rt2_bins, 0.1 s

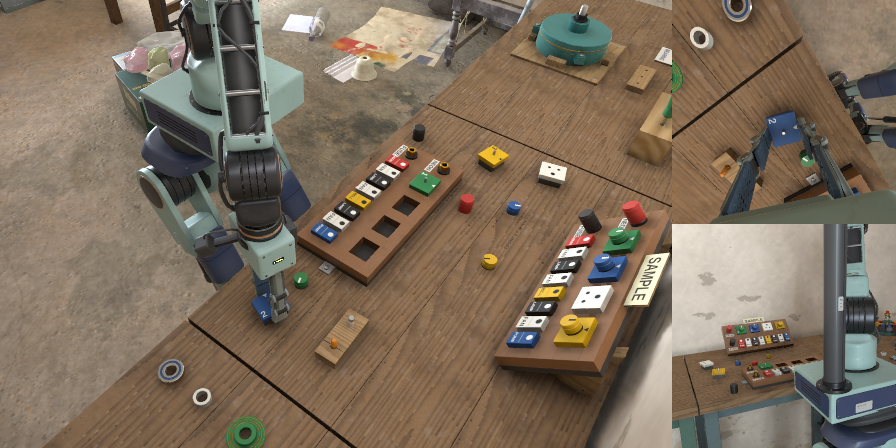R 383 -263 40, 0 0 -100, -95 32 0, 45. Base. Camera 770 -602 777, -41 54 -74, 79 61 2

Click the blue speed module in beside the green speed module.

0 128 129 131 128 128 126 193 128 128 128
